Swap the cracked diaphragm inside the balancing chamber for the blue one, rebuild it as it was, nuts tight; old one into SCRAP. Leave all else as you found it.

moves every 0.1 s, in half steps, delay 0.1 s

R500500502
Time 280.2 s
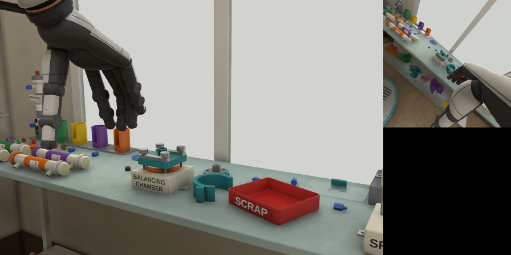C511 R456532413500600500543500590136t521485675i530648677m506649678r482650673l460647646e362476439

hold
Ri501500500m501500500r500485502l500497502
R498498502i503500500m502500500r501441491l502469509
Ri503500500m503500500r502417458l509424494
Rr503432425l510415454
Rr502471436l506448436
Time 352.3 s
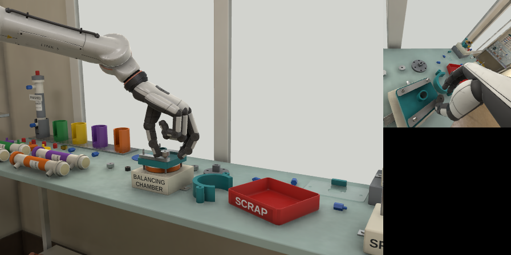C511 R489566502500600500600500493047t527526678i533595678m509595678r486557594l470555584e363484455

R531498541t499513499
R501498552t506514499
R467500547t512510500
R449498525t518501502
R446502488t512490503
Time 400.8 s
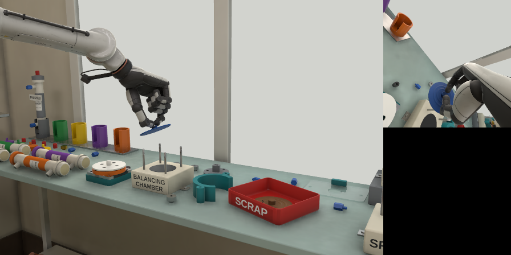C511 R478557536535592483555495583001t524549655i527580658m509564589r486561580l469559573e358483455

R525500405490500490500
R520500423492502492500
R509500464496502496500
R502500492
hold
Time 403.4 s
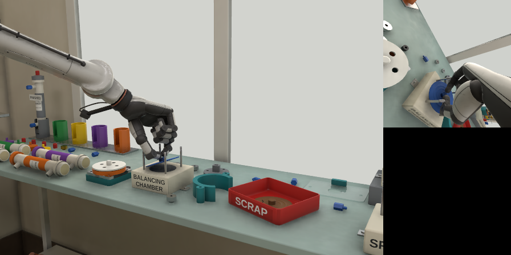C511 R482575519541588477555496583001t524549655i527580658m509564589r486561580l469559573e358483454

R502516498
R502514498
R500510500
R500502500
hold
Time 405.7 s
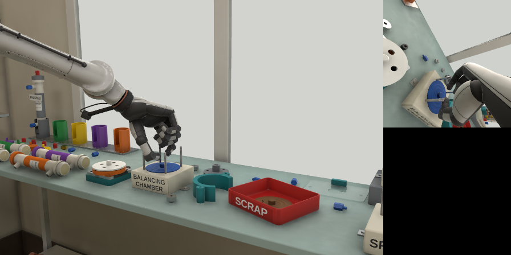C511 R483573519542588477555495583014t525542654i524592657m509562605r486557594l469556584e357483453

R498440500
R498454500
R500476500
hold
hold
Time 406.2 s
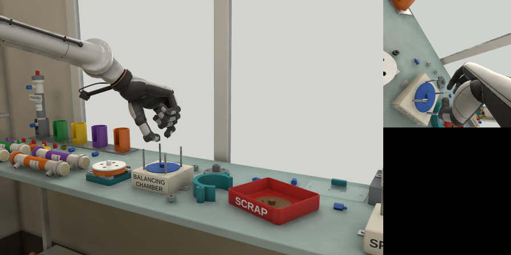C511 R483562519541588477555496583014t525542654i524592657m509562605r486557594l470556584e355483452

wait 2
Rt500496506i499506508m499500507
Rt500481518i500523519m498507532
Rt500460522i504541520m497540561
Rt500452513i506541511m499575561
Rt497466502i505528501m502569535
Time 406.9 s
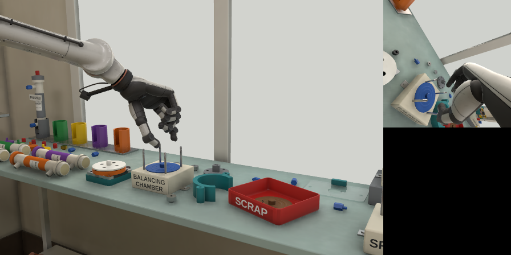C511 R483562519541588477555496583074t525511677i526628679m507584658r486557594l470556584e355483452

Rt497484498i506512498m503546508
Rt498493499i505505499m502520500
hold
Ri501503499
R492496502502504500500t500510502i500495501m500494500
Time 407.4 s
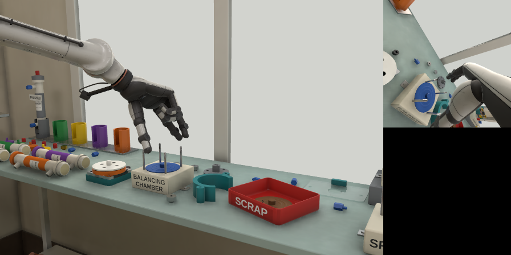C511 R483562519541588477555496583136t522485675i534648677m509648678r486557594l470556584e355483452

R478488507506518502500i500489501m500488500
R466482513510530504500t499508501i500487501m500488500
R460484515512536504500t499504500i500497500m500495500
R458492515514540504500t500503500i500497500m500496500
R454496517514544504500t500503500
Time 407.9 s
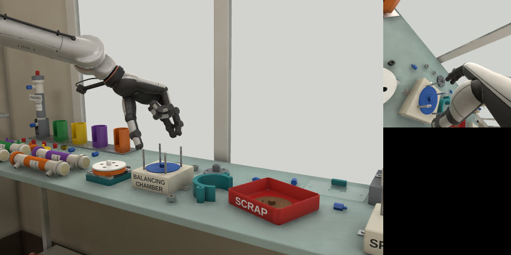C511 R476559522534591476573491568119t521496677i534637679m509637678r486557594l470556584e351483450

R445498520514548504500i500500499m500499500
R435496524516552504500t500499500m500499500
R433496524516552506500t500500499i500501500
R433498524516552506500t500505501i500497501m500497500r499501498l500500499
R433502524516552506500t500502500i500498500m500501500r499500500l500500501
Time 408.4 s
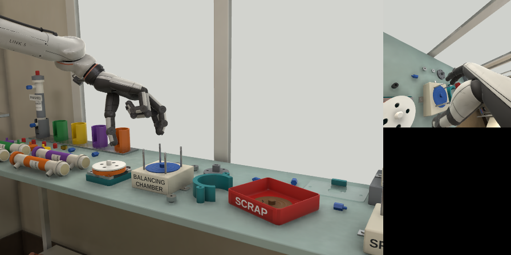C511 R459558528520596479596486526116t521498677i534636678m509634678r486557594l470556584e350483450

R435506522518554509500m500501500l500500501
R443512518516552508500r500500501
R452522515516552508500
R460534513516552508500
R470544507516552510500
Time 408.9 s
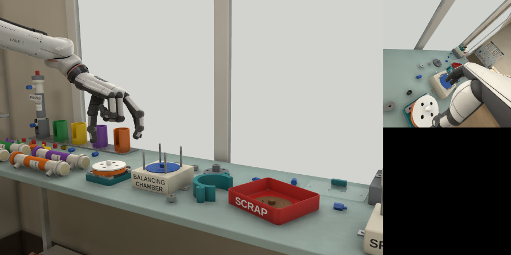C511 R443562534507599490596490475113t521499677i534634678m509634678r486557594l470556585e354483457

R480556503516552510500
R488556500516544508500
R496534498508524504500
R498508498
hold
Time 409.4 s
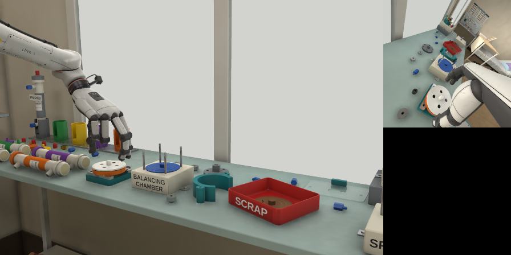C511 R439573535501600500582500442114t521499677i534634678m509634678r486557594l470556585e357484463

hold
R502516498500500502500
R502532498
R502538498
R500534500
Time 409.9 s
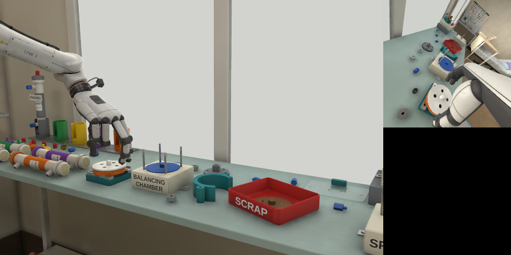C511 R440578535500600500582500442114t521499677i534634678m509634678r486557594l470556585e359485465

R500530498
R498526498
R498514498
R500504500
hold
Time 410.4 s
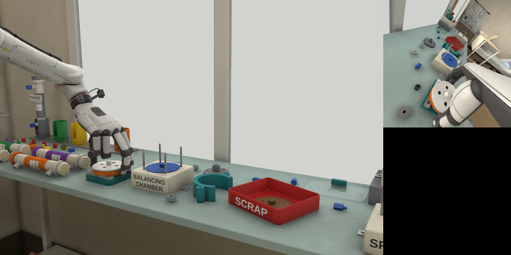C511 R440584535500600500582500442114t521499677i534634678m509634678r486557594l470556585e359485466

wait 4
R500498498
hold
hold
hold
Rt500504500i500494500m500495500
hold
Rt500504500i500494500m500495500
Rt500504500i500494500m500495500
